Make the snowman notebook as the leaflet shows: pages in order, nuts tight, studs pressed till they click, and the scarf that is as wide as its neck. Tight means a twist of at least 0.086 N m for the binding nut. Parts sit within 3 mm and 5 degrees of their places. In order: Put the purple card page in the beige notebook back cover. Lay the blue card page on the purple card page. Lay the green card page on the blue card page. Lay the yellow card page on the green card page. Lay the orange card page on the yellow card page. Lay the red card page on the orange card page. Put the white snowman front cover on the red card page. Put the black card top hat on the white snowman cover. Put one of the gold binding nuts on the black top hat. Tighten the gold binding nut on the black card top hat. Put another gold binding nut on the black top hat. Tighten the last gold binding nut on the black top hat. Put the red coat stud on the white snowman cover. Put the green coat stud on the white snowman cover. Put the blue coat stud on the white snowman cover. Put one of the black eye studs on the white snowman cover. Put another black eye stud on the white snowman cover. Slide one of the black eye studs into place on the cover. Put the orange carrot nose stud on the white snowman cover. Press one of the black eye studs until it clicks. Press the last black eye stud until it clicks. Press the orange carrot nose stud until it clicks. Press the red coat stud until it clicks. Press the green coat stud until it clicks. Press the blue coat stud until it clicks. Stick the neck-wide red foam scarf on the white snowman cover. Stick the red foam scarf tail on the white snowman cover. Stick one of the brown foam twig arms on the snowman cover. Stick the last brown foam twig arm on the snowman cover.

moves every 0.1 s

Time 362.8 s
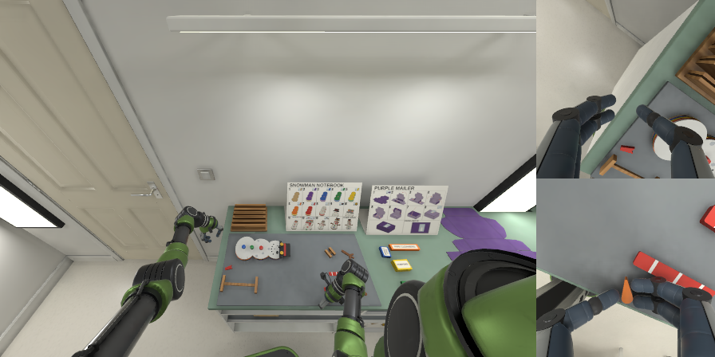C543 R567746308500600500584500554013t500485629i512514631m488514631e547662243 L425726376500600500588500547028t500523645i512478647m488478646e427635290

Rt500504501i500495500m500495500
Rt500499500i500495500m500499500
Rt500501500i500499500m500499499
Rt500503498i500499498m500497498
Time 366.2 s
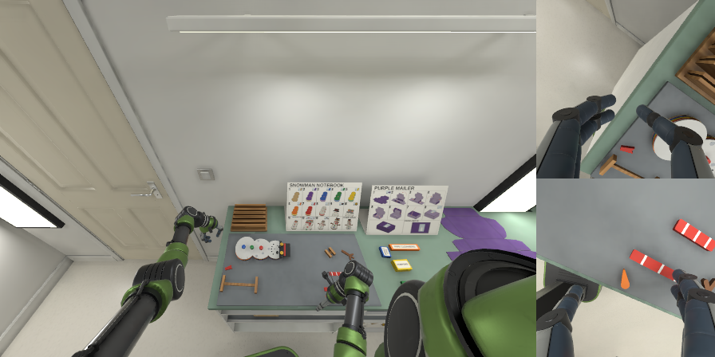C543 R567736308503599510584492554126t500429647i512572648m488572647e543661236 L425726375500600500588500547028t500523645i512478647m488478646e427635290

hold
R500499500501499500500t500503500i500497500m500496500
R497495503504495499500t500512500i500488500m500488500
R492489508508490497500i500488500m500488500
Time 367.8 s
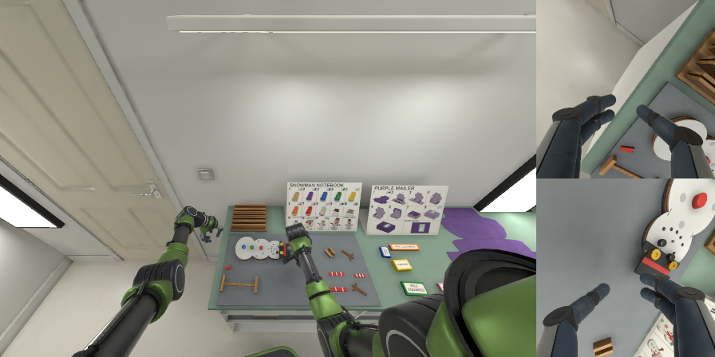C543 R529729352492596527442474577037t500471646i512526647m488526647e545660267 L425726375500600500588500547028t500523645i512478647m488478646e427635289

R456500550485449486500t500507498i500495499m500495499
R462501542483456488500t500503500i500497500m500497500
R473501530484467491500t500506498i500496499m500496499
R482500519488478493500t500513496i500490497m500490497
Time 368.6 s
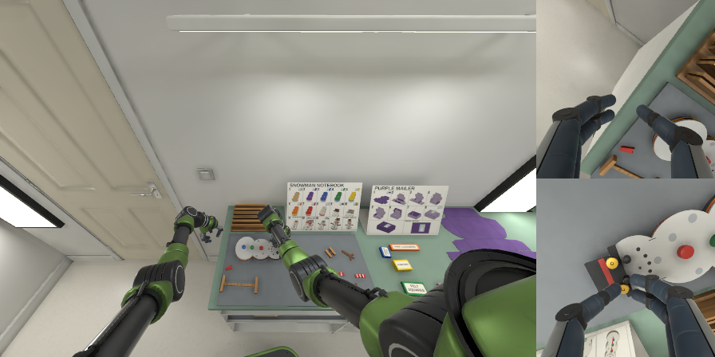C543 R514730368500600501405500532012t500486644i512514645m488514645e530646297 L425726375500600500588500547028t500523645i512478647m488478646e428636289

hold
hold
Rt500499500
hold
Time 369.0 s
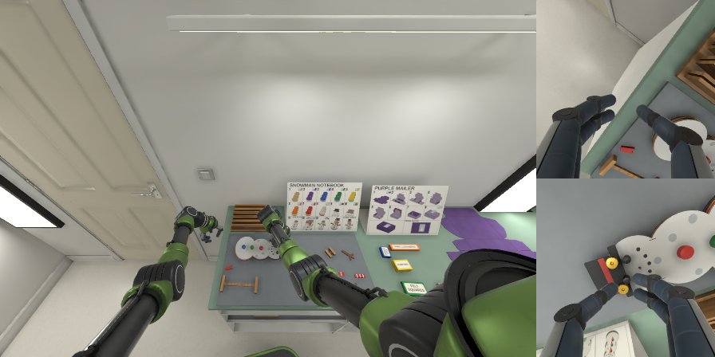C543 R514730368500600500405500531020t500481646i512518647m488518647e529646297 L425726375500600500588500547028t500523645i512478647m488478646e427635289

R501499499
R501503499
R501507499500501500500
R501512499
R501515499
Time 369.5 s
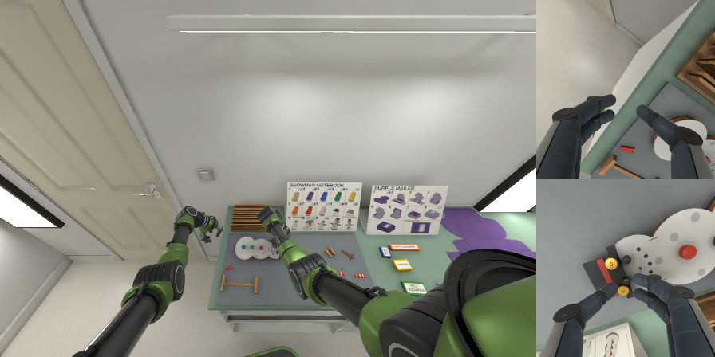C543 R514732368500600500405500532020t500481646i512518647m488518647e529645298 L425726375500600500588500547028t500523645i512478647m488478646e427635289

R501514498
R501509498
R501505498
hold
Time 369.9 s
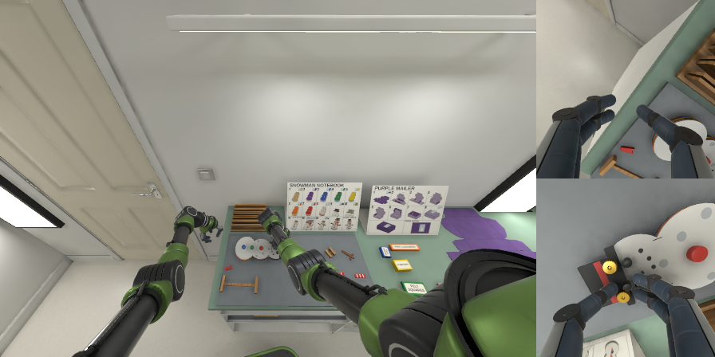C543 R515736368500600500405500532020t500481646i512518647m488518647e528644300 L425726375500600500588500547028t500523645i512478647m488478646e427635289

hold
hold
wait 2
R500499498t500504500i500496500m500496500
Rt500505500i500495500m500495500
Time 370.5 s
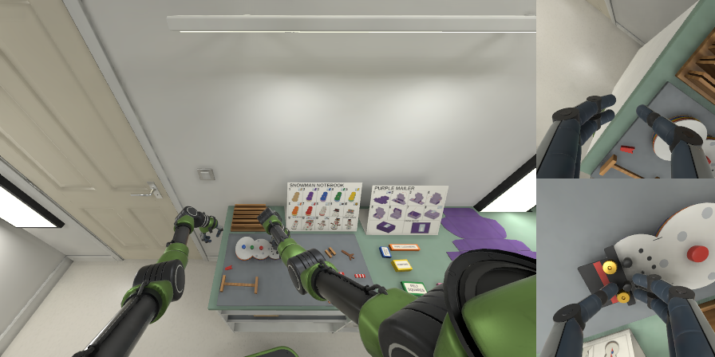C543 R515736368500600500405500532019t500481646i512517647m488517647e528644300 L425726375500600500588500547028t500523645i512478647m488478646e427635289

Rt500505500i500495500m500495500
Rt500505500i500494500m500495500
Rt500505500i500495500m500495500
Rt500505500i500494500m500494500
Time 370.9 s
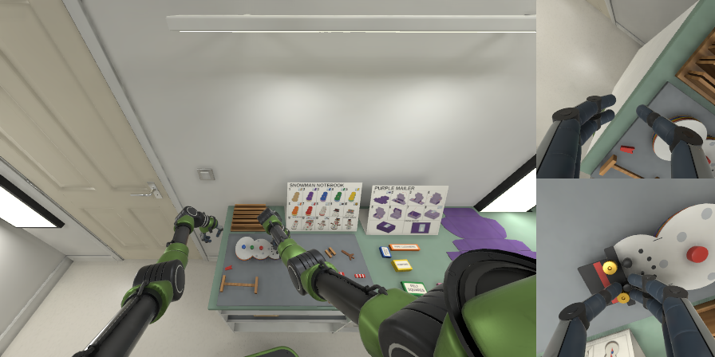C543 R514736368500600500405500532007t500487646i512511647m488511647e528644300 L425726375500600500588500547028t500523645i512478647m488478646e427635289

Rt500505500i500494500m500497500
R501500499t500501499i500497499m500498499
Rt500503499i500499499m500497499
Rm500496498
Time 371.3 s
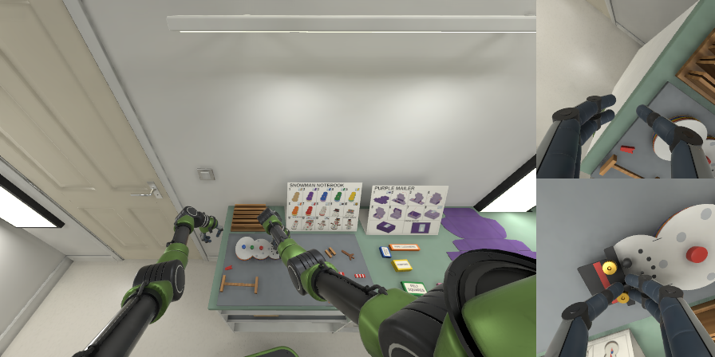C543 R514736368500600500405500532003t500489646i512508647m488510647e528644300 L425726375500600500588500547028t500523645i512478647m488478646e427635289

hold
Rt500502499m500497499
hold
hold
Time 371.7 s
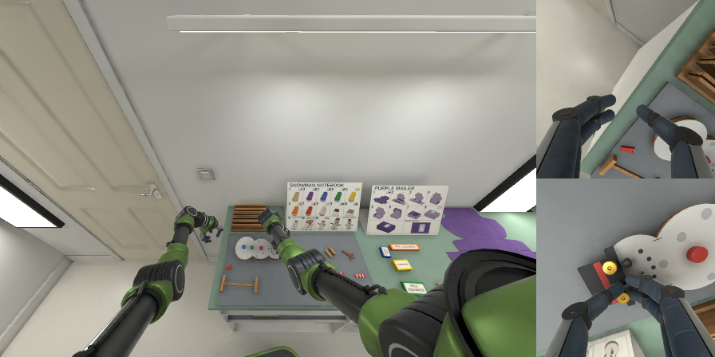C543 R515736368500600500405500532003t500489645i512509647m488510647e528644300 L425726375500600500588500547028t500523645i512478647m488478646e427635289

R501497499
R501495499500499500500
R501491499500495500500
R500489500500488500500
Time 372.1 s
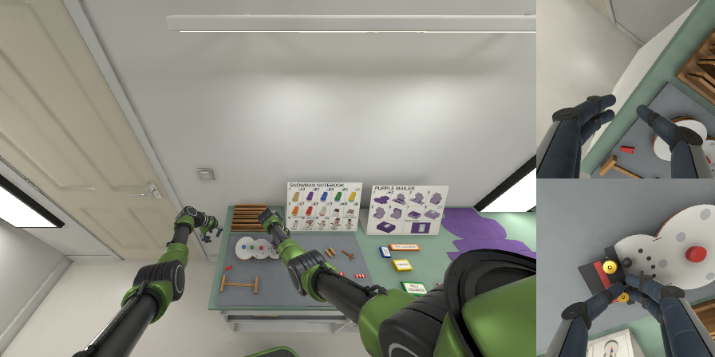C543 R515735368500600500405500531003t500489645i512509647m488511647e529644299 L425726375500600500588500547028t500523645i512478647m488478646e427635289

R499491500500478500500m500496498
R498494501500468500500
R498497501500460500500m500497499
R498498502500456500500
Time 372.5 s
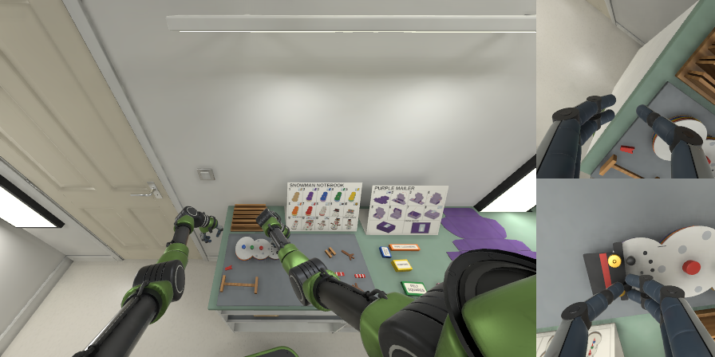C543 R514733369500600500400500502003t500489645i512509647m488509647e530648294 L425726375500600500588500547028t500523645i512478647m488478646e427636289

R498498502500455500500
R498499502500455500500
R498499502500454500500
R498499503501454500500
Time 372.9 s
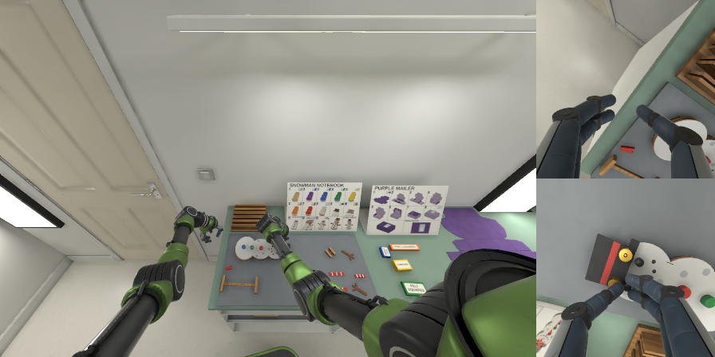C543 R513733369500600499411499455003t500489645i512509647m488509647e532653286 L425726375500600500588500547028t500523645i512478647m488478646e427635289

R498499503501454500500
R498499502501456500500
R498501502501461500500
R499503502501469500500
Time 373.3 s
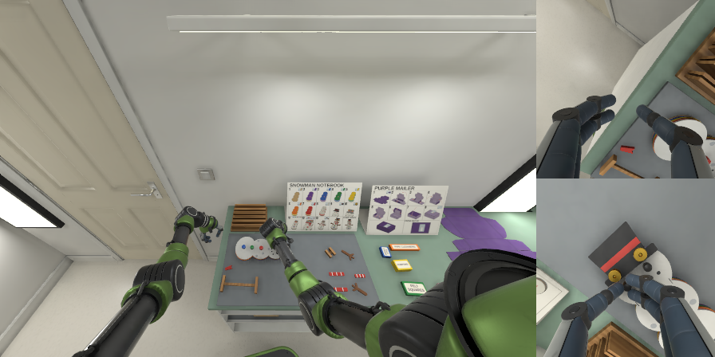C543 R512733371500600499441500419003t500489645i512509647m488509647e536656280 L425726375500600500588500547028t500523645i512478647m488478646e427635289

R499504501501480501500
R500505500501489501500
hold
hold
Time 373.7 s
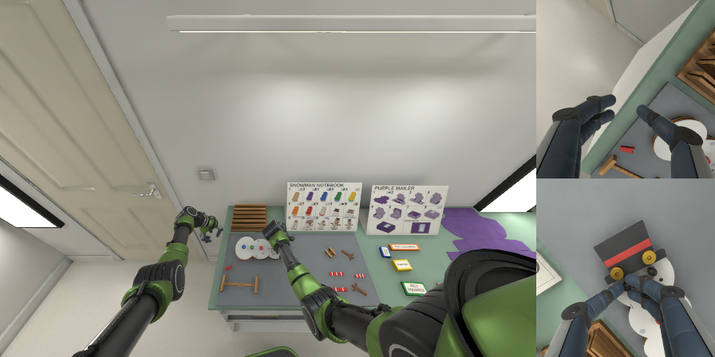C543 R512734371500600500456500410003t500489645i512509647m488509647e537657278 L425726375500600500588500547028t500523645i512478647m488478646e427635289

hold
R500499499500500500500
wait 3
R501500499
hold
R500501499
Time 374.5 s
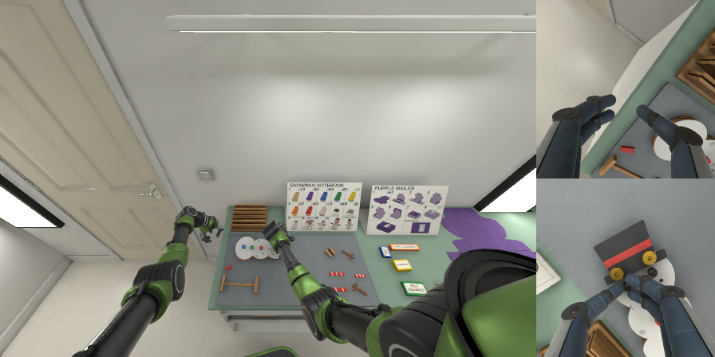C543 R512734371500600500457500410003t500489645i512509647m488509647e537657278 L425726375500600500588500547028t500523645i512478647m488478646e427635289

R500502499
R500503499
R500503499
hold
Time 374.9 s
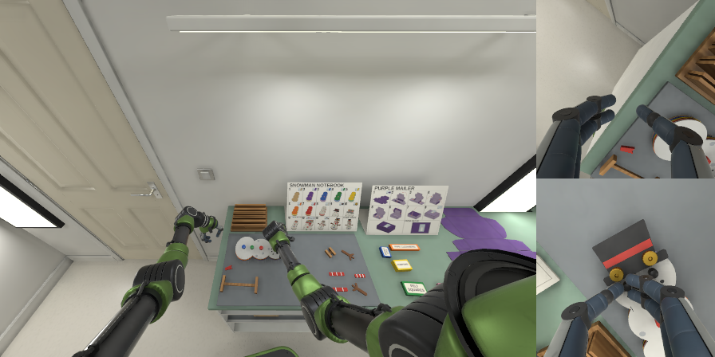C543 R512735371500600500457500410003t500489645i512509647m488509647e537657278 L425726375500600500588500547028t500523645i512478647m488478646e427635289

hold
R500500499
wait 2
Rm500498499
Rt500501500m500499500
Rt500499500i500501500m500501500
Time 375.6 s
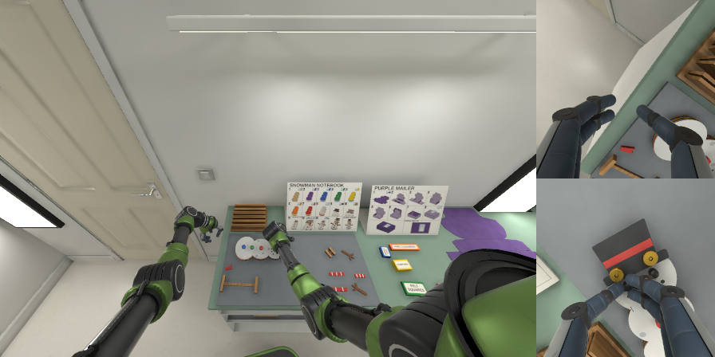C543 R512736371500600500457500410003t500489645i512508647m488510647e537657278 L425726375500600500588500547028t500523645i512478647m488478646e427635289

Rt500497500i500503500m500502500
Rt500496500i500504500m500504500
Rt500495500i500504500m500504500
Ri500504500
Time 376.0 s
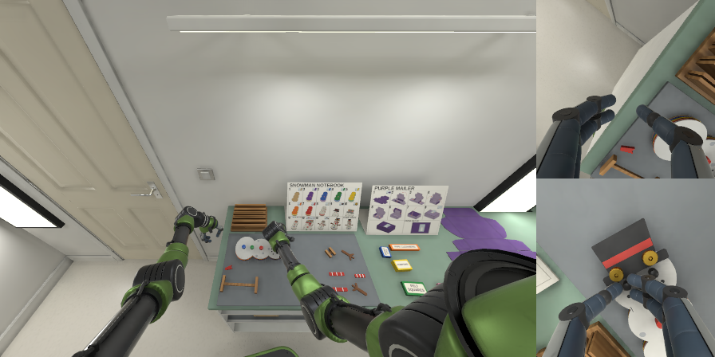C543 R512736371500600500457500410009t500486645i512511646m488513647e537657278 L425726375500600500588500547028t500523645i512478647m488478646e427635289

hold
Rt500497501
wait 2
R501496499
R501492499
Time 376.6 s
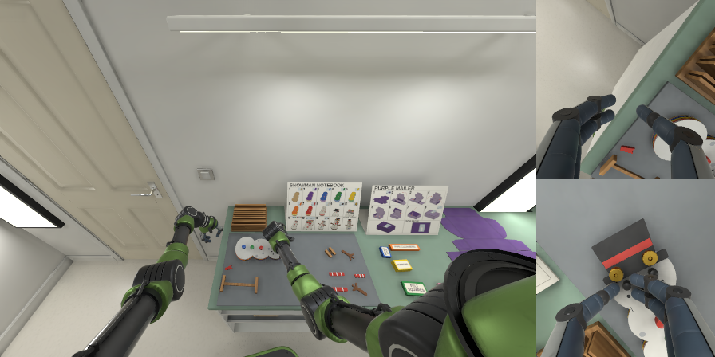C543 R512735371500600500457500410014t500483646i512514646m488515647e537657278 L425726375500600500588500547028t500523645i512478647m488478646e427635289

R501485500t500499500
R500480500t500501500
R500483499500499499500
Rt500502500
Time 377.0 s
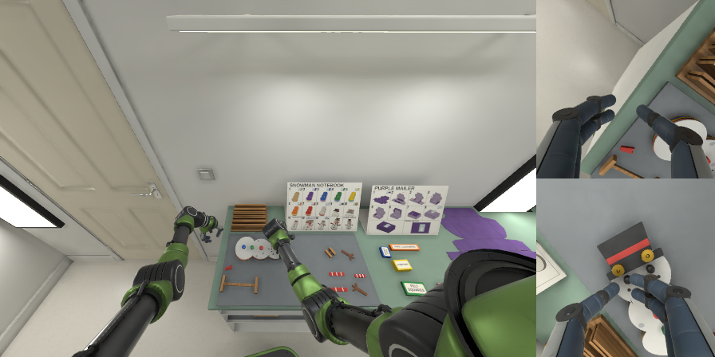C543 R512730371500600500457500410014t500483646i512514646m488515647e538657277 L425726375500600500588500547028t500523645i512478647m488478646e427635289

Rm500500499
R500498499500500500500
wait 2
R501499499t500497501i500503501m500503501
Rt500483505i500518505m500517505
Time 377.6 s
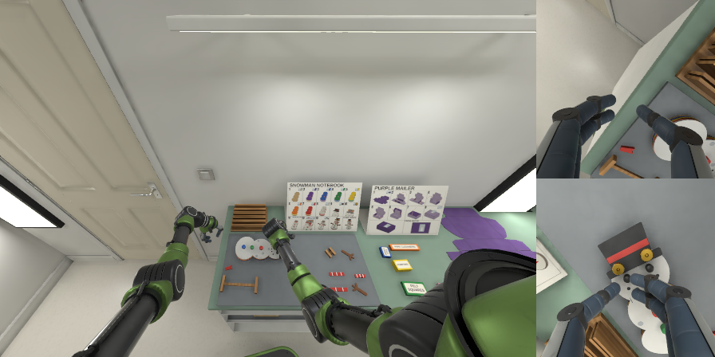C543 R512730371500600500457500410016t500483646i512515647m488516647e538657277 L425726375500600500588500547028t500523645i512478647m488478646e427635289

Rt500461505i500534505m500538505
Rt500449500i500549501m500545502
Rt500459496i500540497m500543496
Rt500474494i500529494m500528494
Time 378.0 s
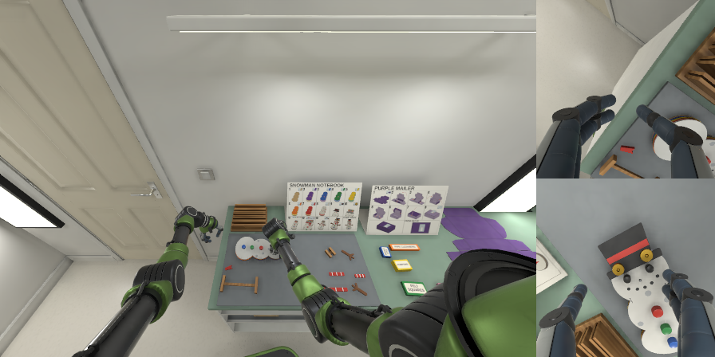C543 R512730371500600500457500410115t500432648i512564650m488565650e538657277 L425726375500600500588500547028t500523645i512478647m488478646e427635289

hold
hold
hold
R504500495500507500500t500508500i500492500m500492500
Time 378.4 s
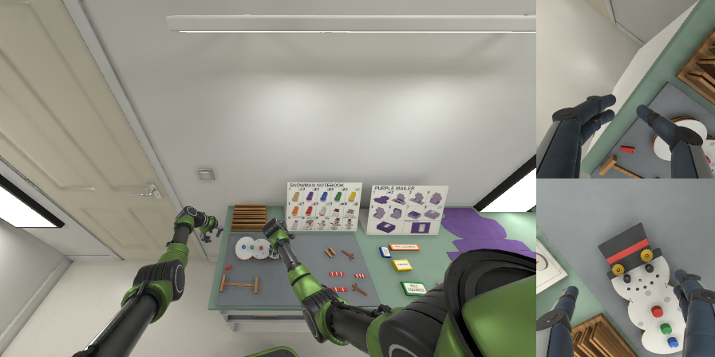C543 R512730371500600500457500410126t500425646i512573647m488574647e538657277 L425726375500600500588500547028t500523645i512478647m488478646e427635289

R508500490500515500500t500512500i500488500m500488500
R516502481499530500500t500511500i500488500m500488500
R524502472499544500500t500510499i500489499m500489499
R530503465499556500500t500510500i500489500m500489500
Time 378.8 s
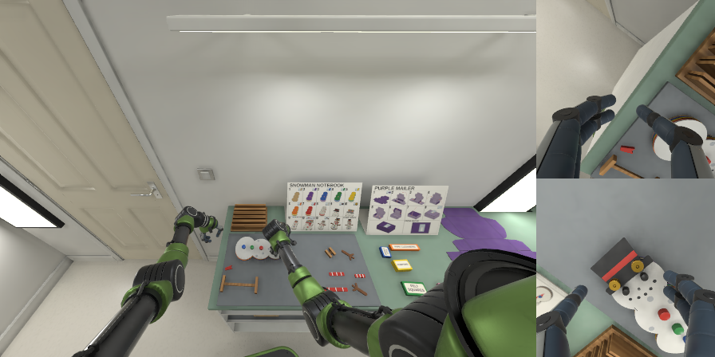C543 R517731365500600499431499428101t500440646i512557647m488558647e538658275 L425726375500600500588500547028t500523645i512478647m488478646e427635289

R534503462499563500500t500511500i500488500m500489500
R535501461499566500500t500511500i500488499m500488500
R536500460499567501500t500511499i500488495m500488496
R535500459502567503500t500511494i500488489m500488491
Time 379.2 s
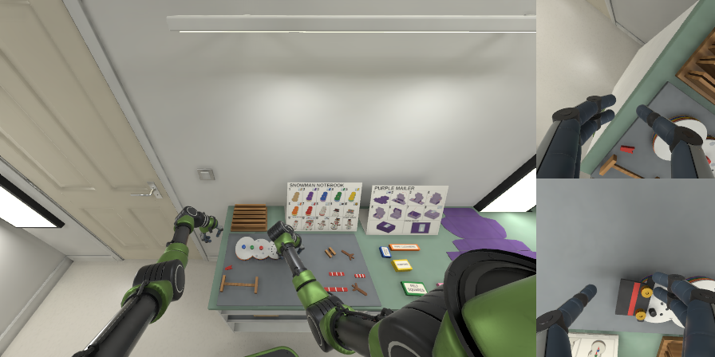C543 R527731354497600500401497490072t500453645i512542644m488543645e541659272 L425726375500600500588500547028t500523645i512478647m488478646e427635289

R535500458506566505500t500512489i500487486m500487485
R535500458510565508500t500513485i500489489m500489488
R535500457512564509500t500511489i500489494m500489493
R535499457512564511500t500511494i500490498m500490498
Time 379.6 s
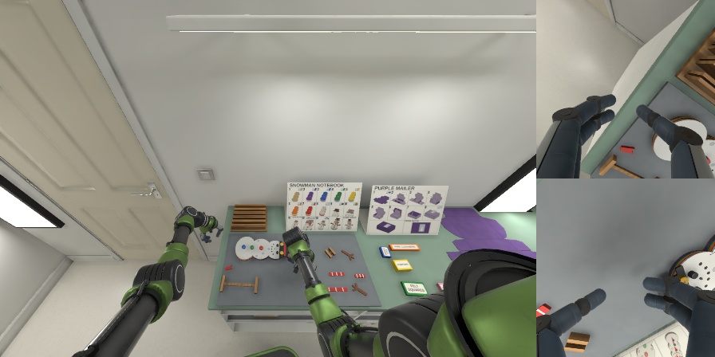C543 R537732342493599514418486555042t500468631i512527631m488528632e546661261 L425726375500600500588500547028t500523645i512478647m488478646e427635289

R535499457510565512500t500510498i500494499m500494499
R535499458508566513500t500506499i500494499m500494499
R535500458505566513500t500506499m500496499
R535500458503566513500t500503498i500497499
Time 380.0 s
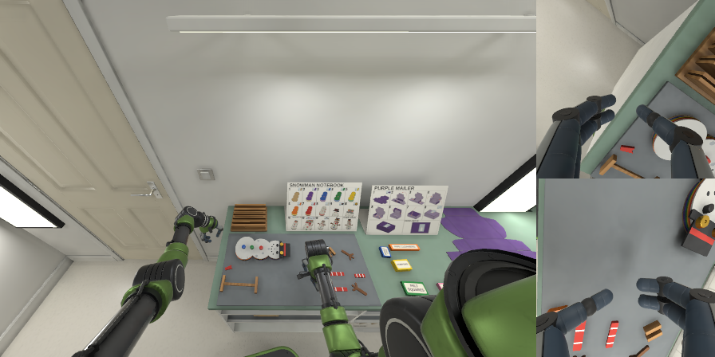C543 R548732329494596528475471593027t500477629i512521630m488522631e550662246 L425726375500600500588500547028t500523645i512478647m488478646e427635290

R534500458501565513500t500503500i500499500m500498500
R534501458499565513500t500503499i500498499m500498499
R533504459496565512500t500501501i500500501m500499500
R531510462491563511500
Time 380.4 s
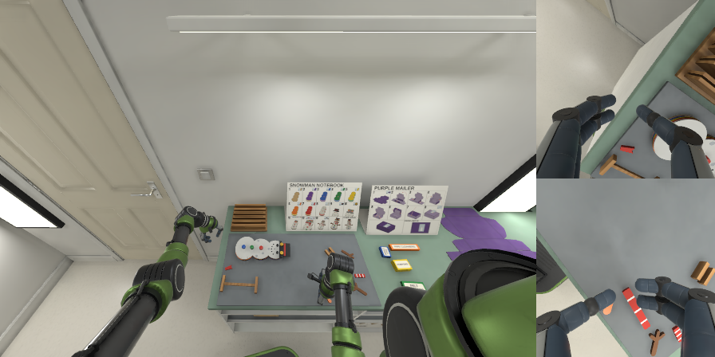C543 R559732317501596528545474586023t500480629i512520630m488520630e546661234 L425726376500600500588500547028t500523645i512478647m488478646e427635290

R529516466485557510500
R523517474483545508500
R516515482484532506500
R509510490489518504500
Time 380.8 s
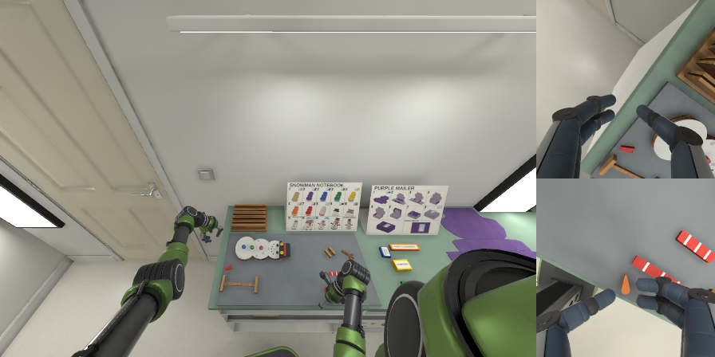C543 R566737309503599511581492557024t500479630i512520631m488520630e544661235 L425726376500600500588500547028t500523645i512478647m488478646e427635290

hold
hold
hold
hold
